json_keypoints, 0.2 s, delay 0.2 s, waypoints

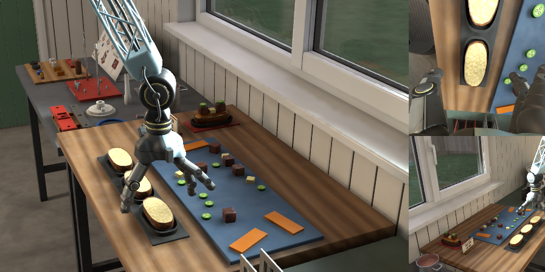R 633 -164 78, -1 0 -100, 100 -2 -1, 151, tips 0 -89 176, 30 125 157, 0 86 179, -30 124 157. Base. Camera 126 -1288 800, 44 79 -42, 87 -49 0
{"arm": {"points": [633.7, -163.7, 197.7, 547.3, -162.1, 78.4, 718.3, -165.4, 77.1], "thumb": [0.0, -88.6, 176.5], "index": [30.3, 125.2, 156.5], "middle": [0.0, 85.7, 178.7], "ring": [-30.3, 124.4, 156.7]}, "base": [0.0, 0.0, 0.000]}

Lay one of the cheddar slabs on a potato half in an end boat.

{"arm": {"points": [658.5, -201.1, 197.7, 592.5, -228.4, 77.9, 723.5, -173.0, 77.5], "thumb": [0.0, -74.2, 175.4], "index": [30.3, 125.1, 156.6], "middle": [0.0, 69.0, 177.6], "ring": [-30.3, 124.6, 156.6]}, "base": [-0.1, 0.0, 0.000]}
